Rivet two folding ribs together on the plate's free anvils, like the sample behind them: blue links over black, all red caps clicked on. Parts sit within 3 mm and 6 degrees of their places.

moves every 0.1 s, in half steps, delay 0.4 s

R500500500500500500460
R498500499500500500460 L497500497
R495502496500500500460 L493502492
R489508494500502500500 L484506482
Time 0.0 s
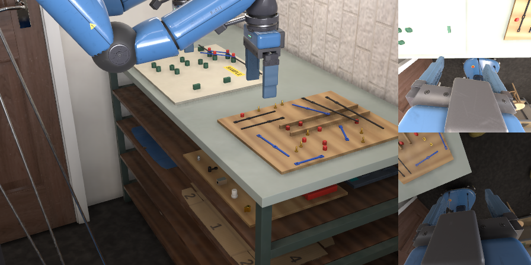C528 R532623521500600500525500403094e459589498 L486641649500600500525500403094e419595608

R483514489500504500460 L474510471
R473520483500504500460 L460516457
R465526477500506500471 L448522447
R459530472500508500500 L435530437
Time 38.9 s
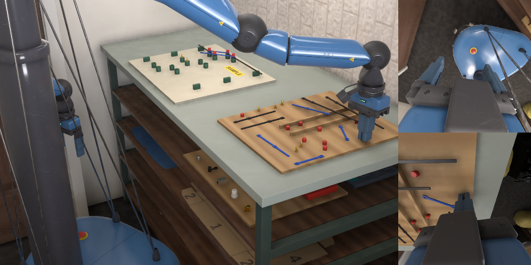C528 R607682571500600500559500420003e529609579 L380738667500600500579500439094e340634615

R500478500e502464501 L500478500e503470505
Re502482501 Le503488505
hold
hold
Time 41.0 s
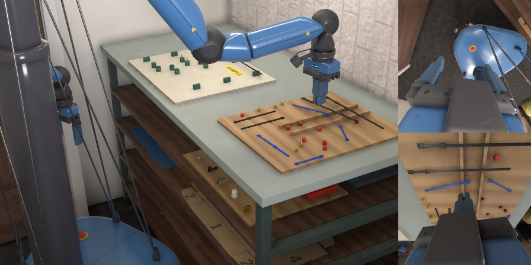C528 R578672612500600500559500420003e500624597 L380728667500600500579500439094e340623615

R426502608
R425502610
R425502610
R427500608
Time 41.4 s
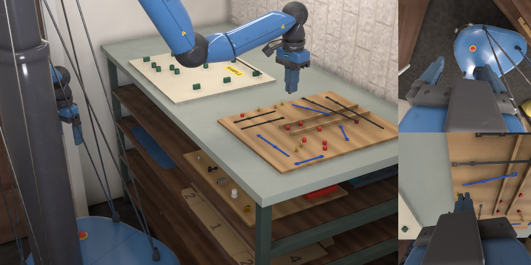C528 R562673636500600499559500420003e490628604 L380728667500600500579500439094e340623615

R427500608
R425500610
R425500610
R427500610
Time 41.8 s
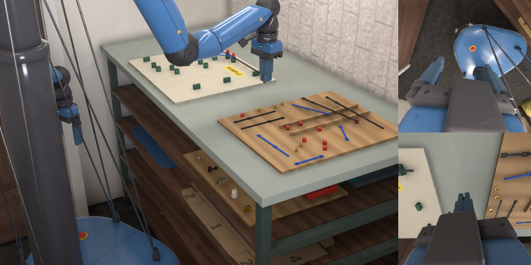C528 R545673660500600499559499420003e484629611 L380728667500600500579500439094e340623615

R427500610
R426500608
R426500608
R429500605
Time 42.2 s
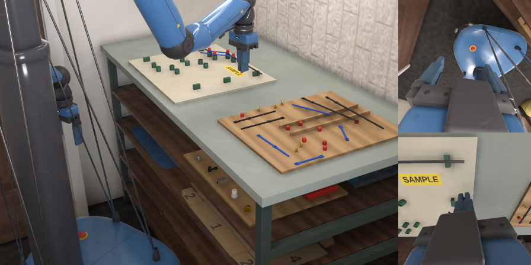C528 R528673685500600499559500420003e481626622 L380728667500600500579500439094e340623615

R433498600
R440498590
R449498576
R459498560
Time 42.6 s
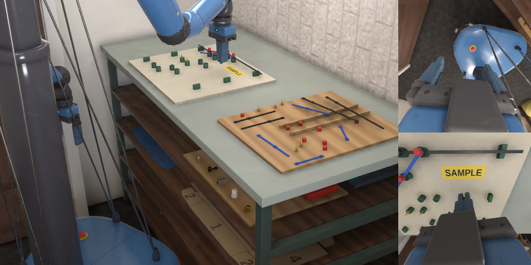C528 R512674708500600499559500420003e478619636 L380728667500600500579500439094e340623615

R468498544
R479498531
R490500518
R496500507
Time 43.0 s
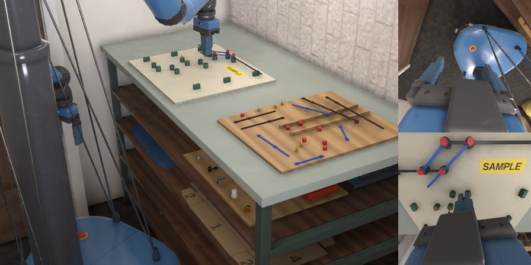C528 R500673725500600499559500420003e475609650 L380728667500600500579500439094e340623615

hold
R500498500
hold
hold
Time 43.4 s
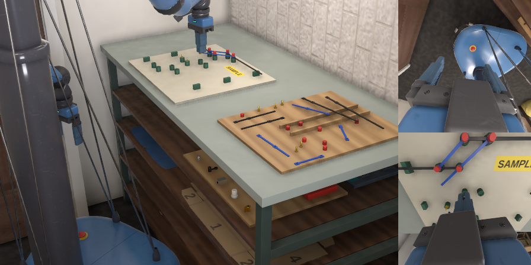C528 R497674730500600500559500420003e474604654 L380728667500600500579500439094e340623615

R500510500
R501520498
R503522499
R502520501
R500516500
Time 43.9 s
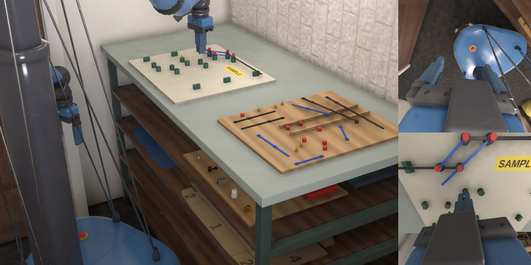C528 R497674730500600500559500420003e475604654 L380728667500600500579500439094e340623615

R498512499
R500508500
R500504500
hold
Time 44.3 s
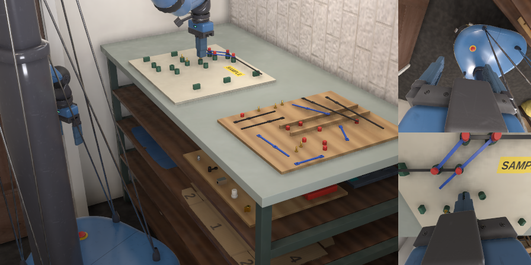C528 R497679730500600500559500420003e475603655 L380728667500600500579500439094e340623615

hold
R500502500500500500519
hold
hold
hold
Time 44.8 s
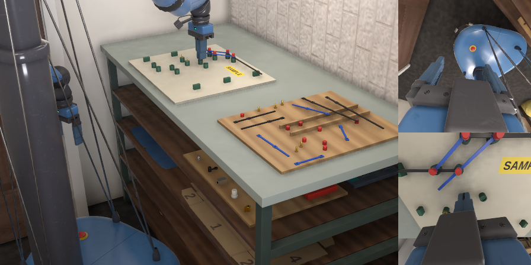C528 R497680730500600500559500420003e475603655 L380728667500600500579500439094e340623615

hold
hold
R500498500
hold
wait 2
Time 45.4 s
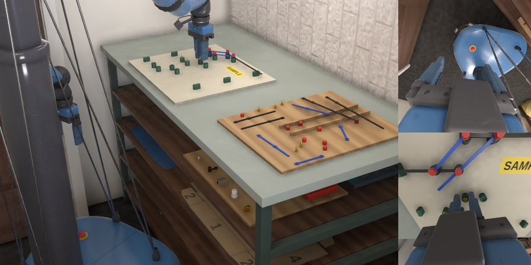C528 R497680730500600500559500420022e475603655 L380728667500600500579500439094e340623615

R500492500
R501484498
R502478494
R505476485
R513480468
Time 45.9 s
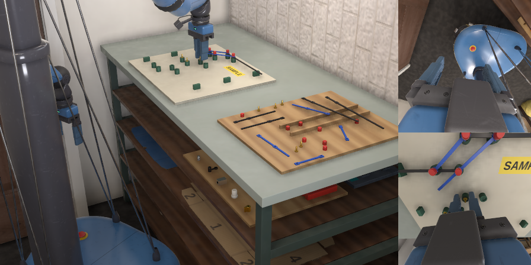C528 R497679730500600500559500420022e475603655 L380728667500600500579500439094e340623615

R520486452
R529492432
R536498413
R543500396
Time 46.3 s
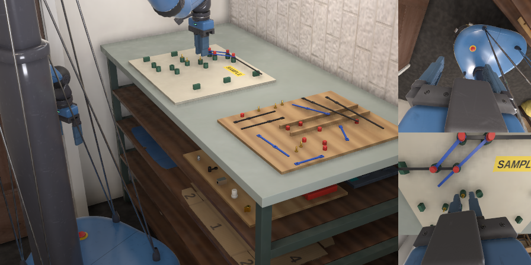C528 R499675726500600500560500420022e475608650 L380728667500600500579500439094e340623615

R547500387
R548502383
R551502382
R551500382
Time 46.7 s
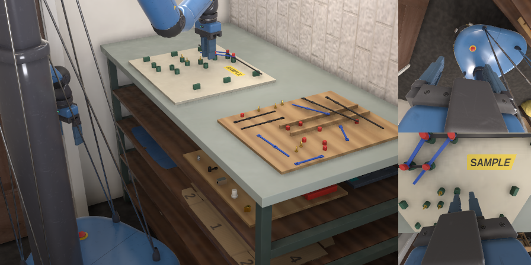C528 R506674708500600500559501420022e475621635 L380728667500600500579500439094e340623615

R548500383
R548502383
R551502382
R551500382
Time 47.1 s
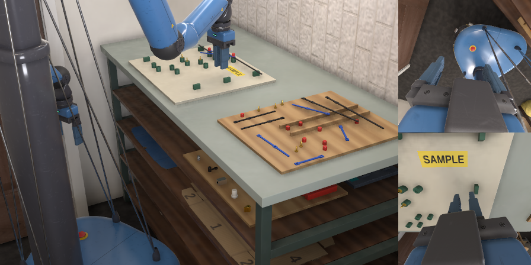C528 R517673682500600501559501420022e474630617 L380728667500600500579500439094e340623615

R550500384
R548502390
R545502397
R538506412
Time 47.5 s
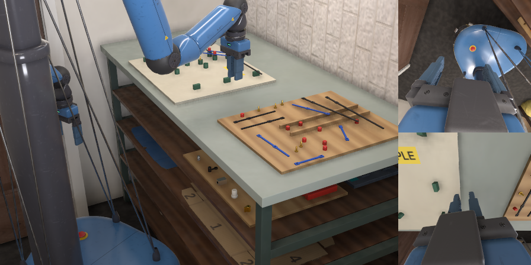C528 R528673657499600501559501420022e471634603 L380728667500600500579500439094e340623615

R533512427
R526518441
R519518456
R511514474
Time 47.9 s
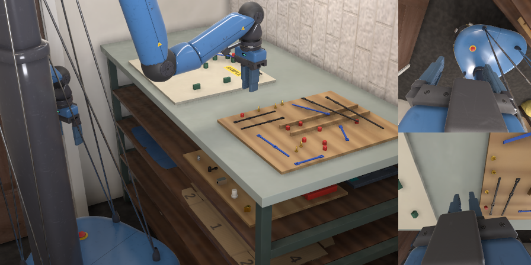C528 R537674634499600501559501420022e470635596 L380728667500600500579500439094e340623615

R506508487
hold
hold
R500500500
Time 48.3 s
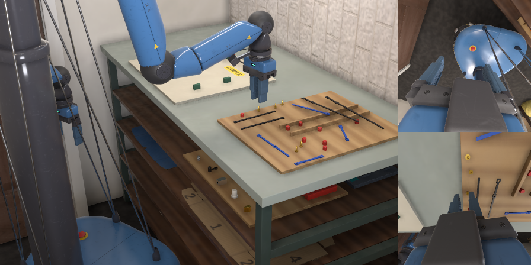C528 R541678625499600500560501420022e470635594 L380728667500600500579500439094e340623615

hold
R500502500500500500496
R501510503
R501520503
R501522503
R499518502
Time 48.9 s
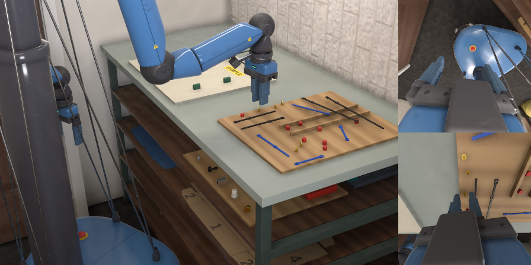C528 R541678624500600500559500420022e470635594 L380728667500600500579500439094e340623615

R500512500
R500508500
R500504500
hold
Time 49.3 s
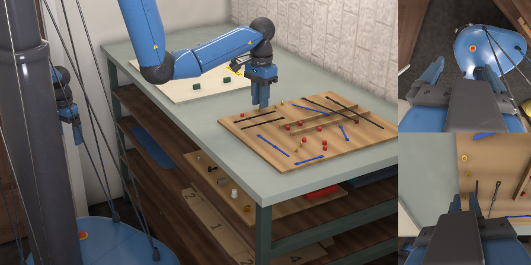C528 R542682624499600500559500420020e469635594 L380728667500600500579500439094e340623615

R500500500501500498488
hold
hold
R500500500500500500497
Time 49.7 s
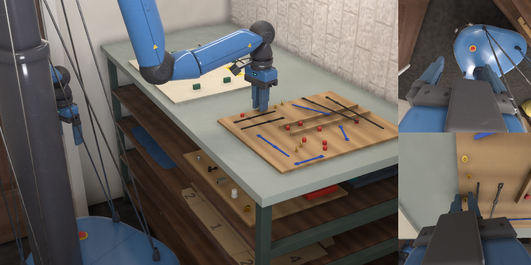C528 R542684624500600500559500420018e469636593 L380728667500600500579500439094e340623615

hold
hold
R500500500499500502509
hold
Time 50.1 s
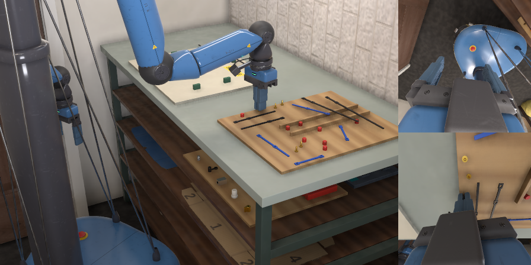C528 R542684624500600500559500420003e469636593 L380728667500600500579500439094e340623615

R500500500500500500500
hold
hold
hold
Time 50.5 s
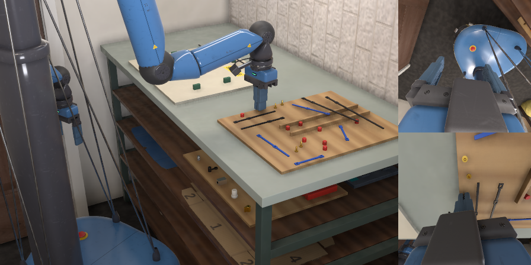C528 R542684624500600500559500420003e469635593 L380728667500600500579500439094e340623615

hold
R500488500
R498474499
R498464506
R495460515
R487466532
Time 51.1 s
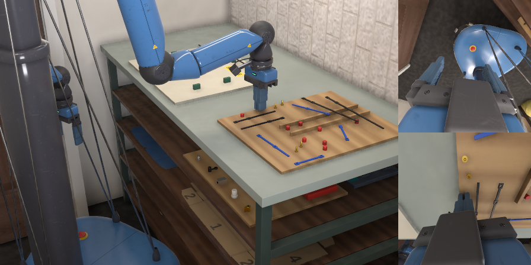C528 R542684624500600500559500420003e469636593 L380728667500600500579500439094e340623615

R480476548
R470486570
R464496589
R457500604
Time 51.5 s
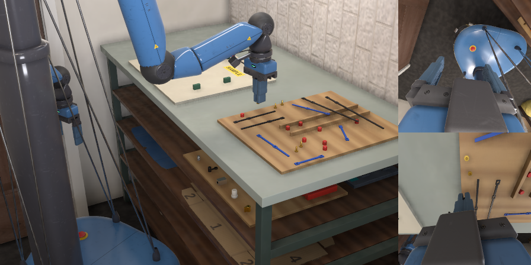C528 R541676627500600500559500420003e470635595 L380728667500600500579500439094e340623615

R453500615
R451500621
R451498621
R451500619
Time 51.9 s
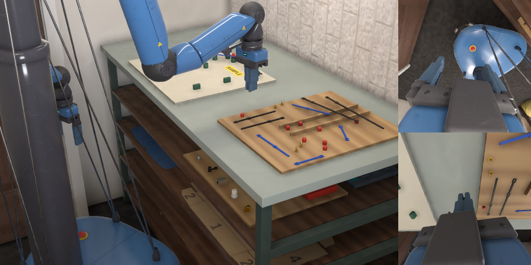C528 R534673644500600499559499420003e471634600 L380728667500600500579500439094e340623615

R451500621
R451498621
R451498621
R453500613
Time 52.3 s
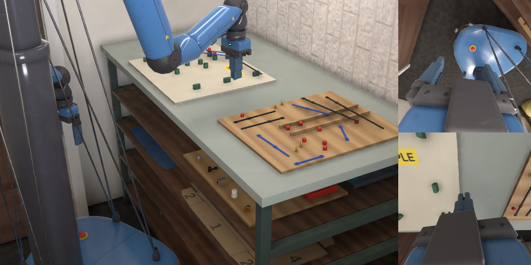C528 R523673670500600499559499420003e474631612 L380728667500600500579500439094e340623615

R458500606
R463500591
R470498576
R478498558
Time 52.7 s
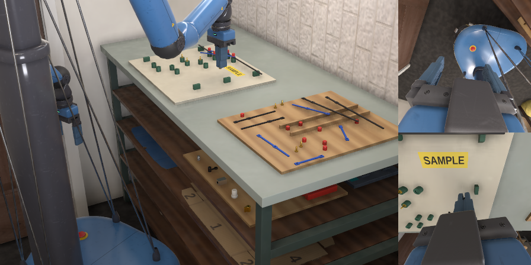C528 R512673696500600499559499420003e475624628 L380728667500600500579500439094e340623615

R483498543
R489500526
R496500513
hold
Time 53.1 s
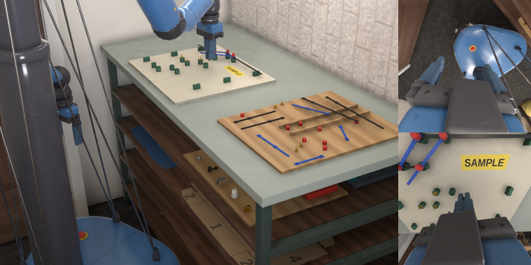C528 R504673715500600499560500420003e475616641 L380728667500600500579500439094e340623615

hold
hold
R500510500
R498520499
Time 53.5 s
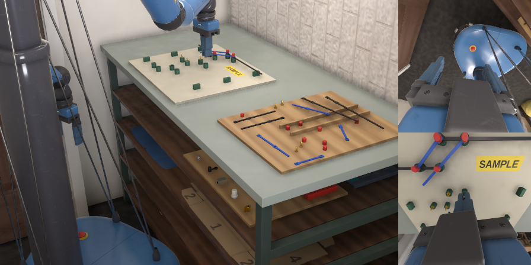C528 R502674720500600500559500420003e475613645 L380728667500600500579500439094e340623615

R498522499
R500520500
R500516500
R500510500
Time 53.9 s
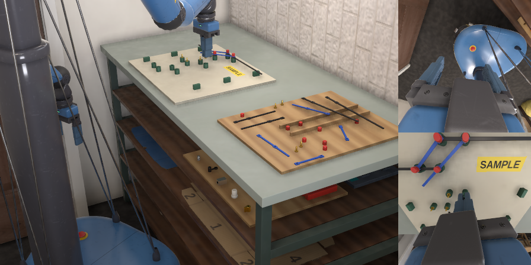C528 R502676720500600500559500420003e475613645 L380728667500600500579500439094e340623615

R500506500
R500504500
hold
R500502500
